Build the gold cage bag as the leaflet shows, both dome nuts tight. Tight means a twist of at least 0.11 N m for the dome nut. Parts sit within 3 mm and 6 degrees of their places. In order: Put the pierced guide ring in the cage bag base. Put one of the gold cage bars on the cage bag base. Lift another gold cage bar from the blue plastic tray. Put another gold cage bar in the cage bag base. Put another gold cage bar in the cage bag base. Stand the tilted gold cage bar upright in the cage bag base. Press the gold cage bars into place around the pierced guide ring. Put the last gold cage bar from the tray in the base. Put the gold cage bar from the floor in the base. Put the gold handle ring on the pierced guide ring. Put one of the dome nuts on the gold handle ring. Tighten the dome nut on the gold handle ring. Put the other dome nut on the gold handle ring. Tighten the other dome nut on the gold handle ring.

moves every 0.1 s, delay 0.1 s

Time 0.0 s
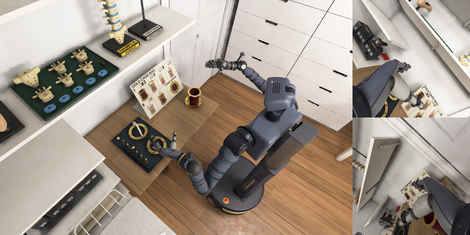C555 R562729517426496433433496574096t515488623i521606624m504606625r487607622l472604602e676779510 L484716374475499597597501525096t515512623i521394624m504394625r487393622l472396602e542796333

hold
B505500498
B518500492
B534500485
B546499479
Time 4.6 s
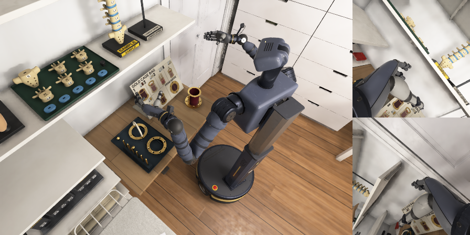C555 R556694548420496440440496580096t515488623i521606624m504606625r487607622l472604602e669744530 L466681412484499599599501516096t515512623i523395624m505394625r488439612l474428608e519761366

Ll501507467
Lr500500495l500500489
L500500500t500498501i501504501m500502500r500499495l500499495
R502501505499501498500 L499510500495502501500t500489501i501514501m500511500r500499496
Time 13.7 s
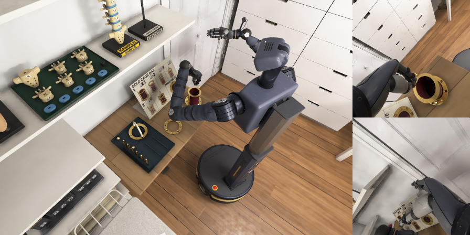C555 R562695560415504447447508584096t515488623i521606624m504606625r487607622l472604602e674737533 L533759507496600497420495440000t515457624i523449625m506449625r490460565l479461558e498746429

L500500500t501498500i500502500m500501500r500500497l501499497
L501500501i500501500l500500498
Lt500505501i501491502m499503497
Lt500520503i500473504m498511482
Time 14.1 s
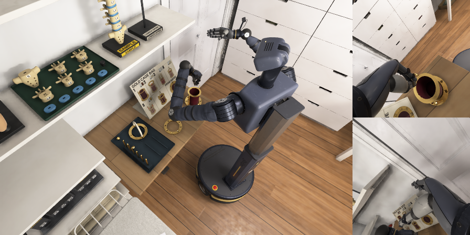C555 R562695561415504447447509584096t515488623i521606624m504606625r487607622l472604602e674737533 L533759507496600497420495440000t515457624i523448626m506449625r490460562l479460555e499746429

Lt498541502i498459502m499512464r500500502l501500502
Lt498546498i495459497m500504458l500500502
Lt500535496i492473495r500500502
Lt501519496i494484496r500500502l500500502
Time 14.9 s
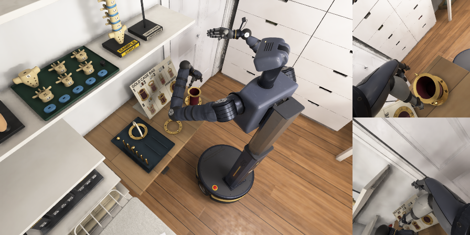C555 R562695560415504447447509584096t515488623i521606624m504606625r487607622l472604602e674737533 L533759507496600497420495440069t515512623i515399625m506457575r490460565l479461559e499746429

L488506483500497500500t500485499i500510500
L482508475500496500500t500488495i500507498
L478510470501495499500t500489489i500509488
L476512466501494499500t501489484i501511482
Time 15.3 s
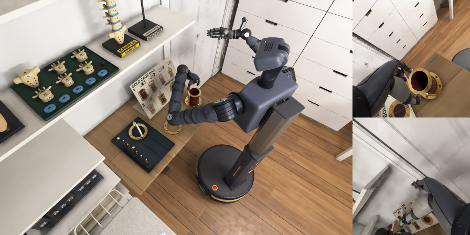C555 R562695560416504447447509584096t515488623i521606624m504606625r487607622l472604602e674737533 L528762499496600497423495437046t515494621i515411625m507456574r490460566l479461559e496747421

L475513464500493499500t501489487i501510484
L474514464500493500500t501489492i501509492
L474516464500494500500t499499499i499500501
L474520465501493499500t500494498i501506498m500500498r500499498l500500499
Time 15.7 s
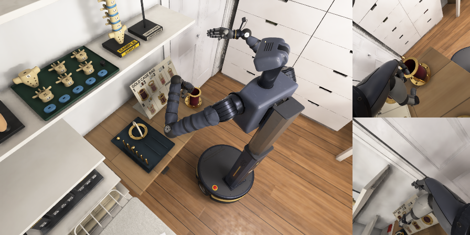C555 R562695560416504447447509584096t515488623i521606624m504606625r487607622l472604602e674737533 L517767484498600498430497429024t516480607i516426607m507456574r490460566l479461559e493747400

L476524466501493499500t500497500i500504500m499500500r500500501l500500501
L478529469500493500500m500500501r500500501
L481533473500493500500t500502500i500501500m500500501r500500501l501500501
L483536476500494499500t501496499i501506498m500500498r500500498l501500498e510496468
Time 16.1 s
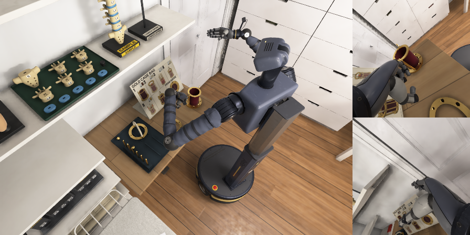C555 R562695560416504447447508584096t515488623i521606624m504606625r487607622l472604602e674737533 L508778470499600499437498422020t516477606i517429608m506456574r490460566l478461560e494742378

L484536479500494499500t501500500i500500499m500501500r499500500l501500500
L486534481501494500500t500498500i500503500m500501500r500500499l500500499
L489531484501495500500t500501500i500497501m500500501r500500501l500500501
L491524487500496500500i500498501
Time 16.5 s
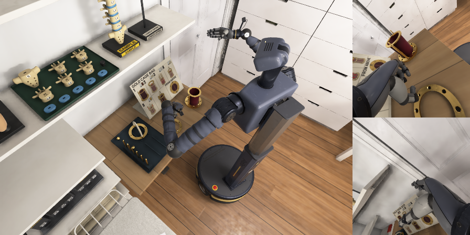C555 R562695560416504447447509584096t515488623i521606624m504606625r487607622l472604602e674737533 L501793461500600500444500417017t517476606i517432607m506457574r490460565l479461559e499741366

L494517491500497500500t500501500
L497508496
hold
L500500500
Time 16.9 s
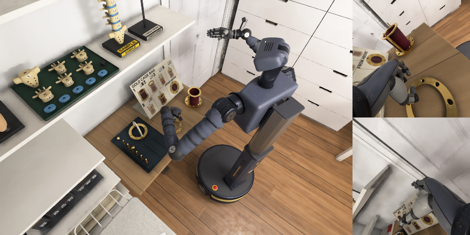C555 R562695560416504447447509584096t515488623i521606624m504606625r487607622l472604602e674737533 L499799458500600500447500415019t517477606i517430608m506457574r490460566l479461560e501741363

hold
L500502500
L501509499
L502517498
L502520498
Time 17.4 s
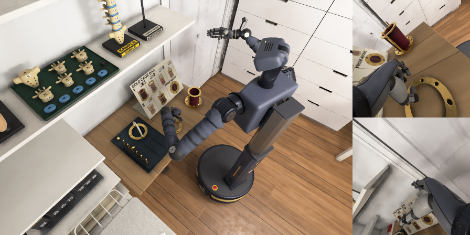C555 R562695560415504447447509584096t515488623i521606624m504606625r487607622l472604602e674737533 L500802457500600500447500415019t517477606i517430608m506457574r490460566l479461560e502742363

L501518499
L501514500
L500509500500500501500
L500504500
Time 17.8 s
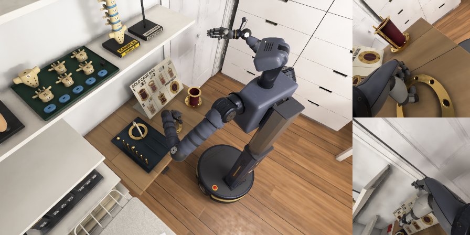C555 R562695560415504447447509584096t515488623i521606624m504606625r487607622l472604602e674737533 L500809457500600500447500415019t517477606i517430608m506457574r490460566l479461560e504745363

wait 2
Li499500501
Lt501495500i500504500
hold
Li500504500
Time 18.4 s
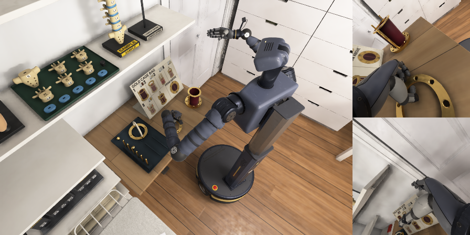C555 R562695560415504447447508584096t515488623i521606624m504606625r487607622l472604602e674737533 L500809457500600500447500415016t517475606i517432607m506457574r490460566l479461560e504746364

Lt500498500i500504501
Li500504501
Lt500498500i500504501
Lt500497500i500505500
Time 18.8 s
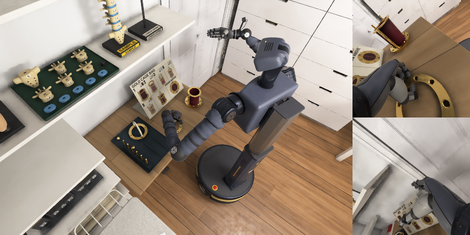C555 R562695560415504447447509584096t515488623i521606624m504606625r487607622l472604602e674737533 L500809457500600500447500415010t517471606i518436607m506457574r490460566l479461560e504746364

Lt500497500
Lt500501500i500501500
Lt501497498i501504498m500500499r500500499l500500499
Lt501492496i502508496m500500497r500500497l500500497
Lt501488495i502511495
Lm500500497r500500497l501500497
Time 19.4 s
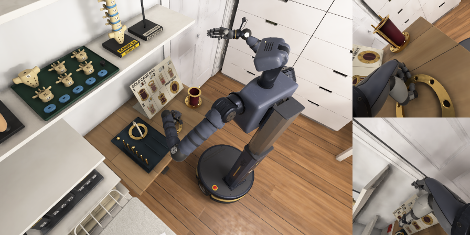C555 R562695560415504447447509584096t515488623i521606624m504606625r487607622l472604602e674737533 L500809457500600500447500415007t518469606i519438607m506457572r490460564l479461558e504746364

Lt501488495i502513494m500500497r500500497l501499498
Lm500500497l501499498
Lm500500497r500500497l500500498
hold
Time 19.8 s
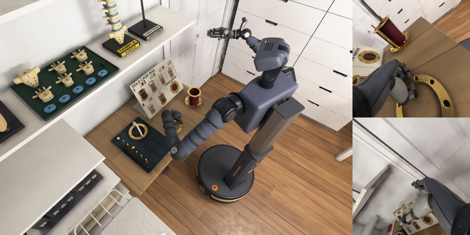C555 R562695560415504447447508584096t515488623i521606624m504606625r487607622l472604602e674737533 L500809457500600500447500415007t518469606i518438608m506457568r490460561l479460555e504746364

Lm500500497r500499497l500500498
hold
Lm500500497r500499498l500499498
hold
Lm500499498r499499499
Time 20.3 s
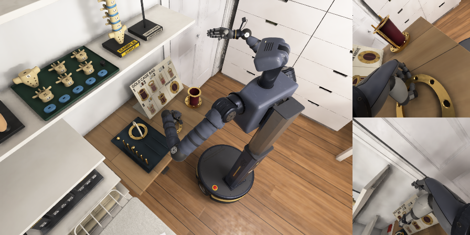C555 R562695560415504447447508584096t515488623i521606624m504606625r487607622l472604602e674737533 L500809457499600500447500415007t518469606i518438608m506456564r490459557l479459552e504746364

L500499500
L500493500m500499499r499499499l500499499
L500487500
L501484500
L504477504500502500500
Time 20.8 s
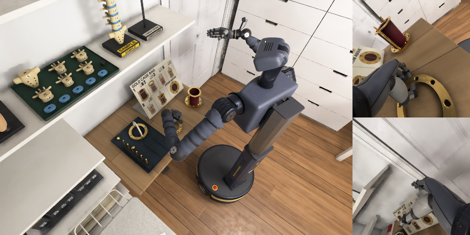C555 R561695560416504447447509584096t515488623i521606624m504606625r487607622l472604602e674737533 L500807457500600500447500415007t518469607i518439608m506455563r490458556l478458551e503744363

L508468510500505500500t500487493r500499499
L512459517500508500500
L516455520499510500500
L517452522499511500500
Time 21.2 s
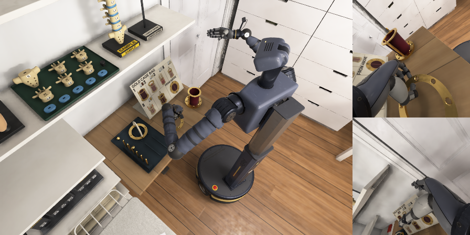C555 R562695560415504447447508584096t515488623i521606624m504606625r487607622l472604602e674737533 L503794461500600500442500419007t519469608i518439608m506455562r490457556l478458551e499741366

L518452522500511499500
L519454524500510499500
L522458528500511500500
L526466534500511500500
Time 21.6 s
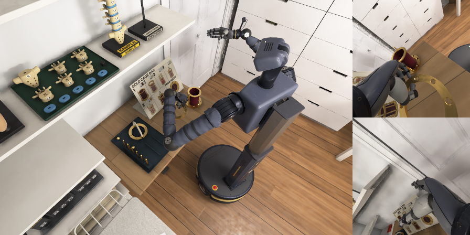C555 R562695560415504447447509584096t515488623i521606624m504606625r487607622l472604602e674737533 L510774471500600500430500429007t519469608i518439608m506455562r490457556l478458551e494742379

L530476539500512500500
L533486542500512499500
L534494543500511500500
L534498543500510500500
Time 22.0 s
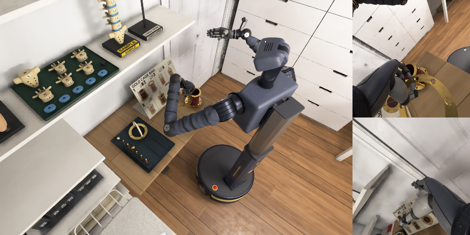C555 R561695560415504447447509584096t515488623i521606624m504606625r487607622l472604602e674737533 L522763487500600500418500442007t519469608i518439608m506455562r490457556l478458551e493746404

L535499543500510500500
L535499543500510500500
L534500542500510500500
L530499537501509500500t499487492i502511494
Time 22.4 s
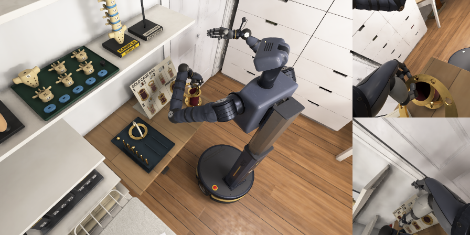C555 R562695560415504447447509584096t515488623i521606624m504606625r487607622l472604602e674737533 L536763506500600499410500455007t519469608i518439608m506455562r490457556l478458551e499747429

L523499529501507500500
L514499518501504500500
hold
hold
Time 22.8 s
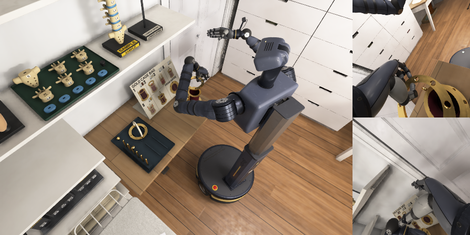C555 R562695561415504447447509584096t515488623i521606624m504606625r487607622l472604602e674737533 L546763519500600499406500465007t518469607i519439608m506455562r490457556l478458551e506745444

hold
hold
L500505492499500503500
L499511483498499505500
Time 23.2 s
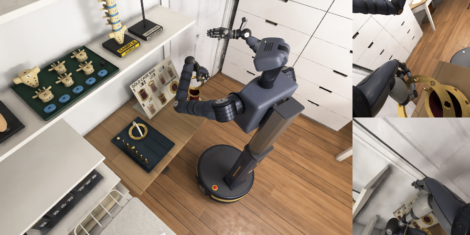C555 R562695560416504447447509584096t515488623i521606624m504606625r487607622l472604602e674737533 L546763519501600500406500465007t518469607i519439608m506455562r490457556l478458551e506745444

L497513478498499506500
L497513479498499506500
L498512486
L500511494
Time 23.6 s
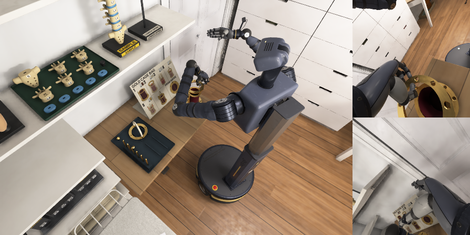C555 R562695560416504447447509584096t515488623i521606624m504606625r487607622l472604602e674737533 L545768511493600497407492464007t518469607i519439608m506455562r490457556l478458551e504747438

L500506498
L500502500
hold
L500499500500500501500
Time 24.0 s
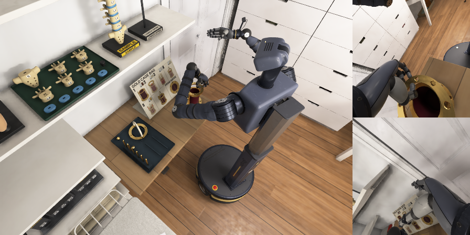C555 R562695561416504447447509584096t515488623i521606624m504606625r487607622l472604602e674737533 L545771510492600496407491464007t518469607i519439608m506455562r490457556l478458551e504748436

hold
hold
L501498499500499500500
L500496499
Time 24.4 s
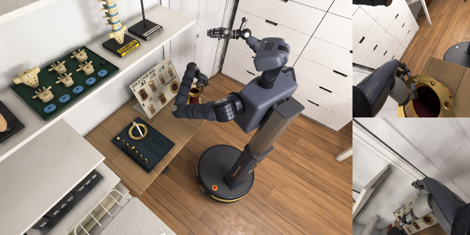C555 R562695560415504447447509584096t515488623i521606624m504606625r487607622l472604602e674737533 L545771510491600496407491464007t518469607i519439608m506455562r490457556l478458551e504748436

L500498499499499500500
L500501500
hold
L500501500
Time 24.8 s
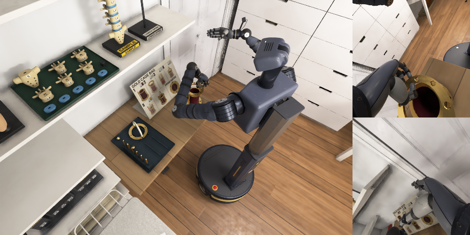C555 R562695560415504447447509584096t515488623i521606624m504606625r487607622l472604602e674737533 L545771510492600495408491463007t518469607i519439608m506455562r490457556l478458551e504748436

hold
hold
L500502500
L500505500
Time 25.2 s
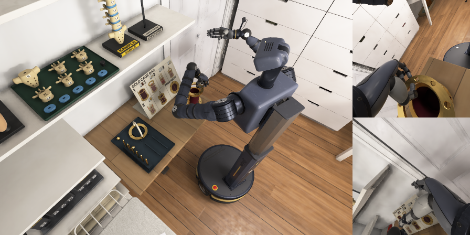C555 R562695560415504447447509584096t515488623i521606624m504606625r487607622l472604602e674737533 L545771510492600496408491463007t518469607i519439608m506455562r490457556l478458551e504748436

L500507500
L500507499
L500507499501500500500
L500507500
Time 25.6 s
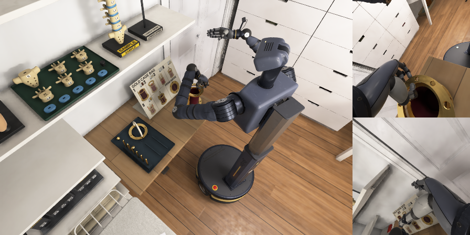C555 R562695560415504447447509584096t515488623i521606624m504606625r487607622l472604602e674737533 L545774510492600495408491463007t518469607i519439608m506455562r490457556l478458551e504749435

L499504500
Lt501487492i501511495
hold
hold
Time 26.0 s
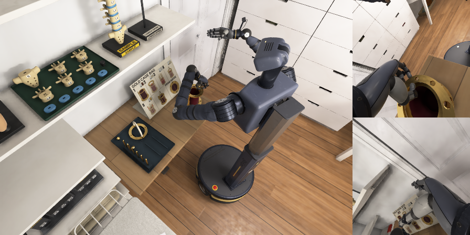C555 R562695560415504447447509584096t515488623i521606624m504606625r487607622l472604602e674737533 L545776510492600496408491463007t518469607i519439608m506455562r490457556l478458551e505750434

L500501500t500493496i501506497
Lt500501500i501500500
Lt500502500i500499500
Lt500504501i500497500
